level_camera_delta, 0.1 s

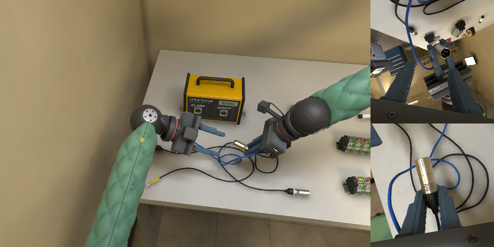R 192 664 499, -53 84 14, 32 5 95, 17. L 94 627 493, 92 38 -6, 27 -56 78, 46. Camera 775, 0 74 67, 100 -1 0

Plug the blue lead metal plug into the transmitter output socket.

R494505512493515495483 L485503491498483502504
